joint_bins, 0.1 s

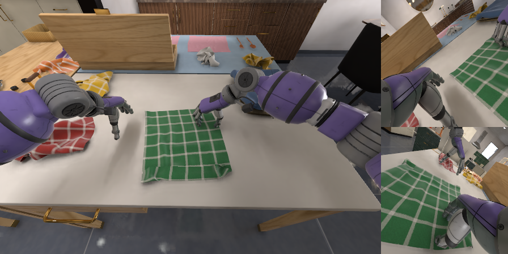R joints 95 35 -72 80 94 -60 -44, 560 -68 815, 0 0 -100, 18 98 0, 47, tips 15 16 124, 21 78 125, 4 78 125, -12 78 121. L joints 77 61 -53 118 46 -71 47, 524 234 863, 0 0 -100, -100 9 0, 96, tips 15 12 123, 21 -106 124, 3 -106 126, -13 -107 122. Torso joints 374. Base. Head 0 50. Camera 180 0 1249, 64 0 -77, 0 -100 0

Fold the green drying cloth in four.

128 128 128 128 128 128 128 128 128 128 128 128 128 128 127 129 128 128 128 128 128 130 129 132 129 128 128 255 128 128 128 128 128 128 128 128 128 128 128 128 128 128 128 128 128 128
